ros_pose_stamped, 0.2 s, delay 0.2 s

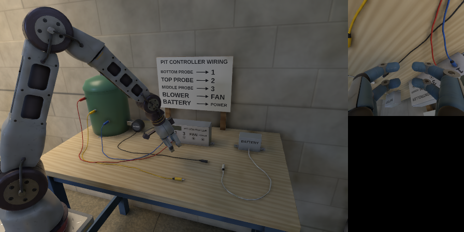R 755 -300 80, 35 -22 -91, 70 70 10, 22, tips 19 -19 131, 18 19 131, -18 19 131, -18 -19 131. Base. Camera -7 -601 556, 87 33 -38, 33 -94 -6
pose: {position: {x: 0.7551, y: -0.3004, z: 0.0803}, orientation: {x: 0.383, y: 0.900, z: -0.033, w: 0.207}}
gripper: {position: 0.0222}
thumb: {thumb_x: 0.0186, thumb_y: -0.0191, thumb_z: 0.1308}
index: {index_x: 0.0184, index_y: 0.0191, index_z: 0.1305}
middle: {middle_x: -0.0184, middle_y: 0.0192, middle_z: 0.1306}
ring: {ring_x: -0.0184, ring_y: -0.0192, ring_z: 0.1307}
base: {forward: 0.0000, left: 0.0000, turn_left: 0.000}

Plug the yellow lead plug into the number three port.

pose: {position: {x: 0.6651, y: -0.3285, z: 0.0705}, orientation: {x: 0.601, y: 0.796, z: -0.007, w: 0.075}}
gripper: {position: 0.0223}
index: {index_x: 0.0184, index_y: 0.0186, index_z: 0.1305}
ring: {ring_x: -0.0184, ring_y: -0.0193, ring_z: 0.1306}
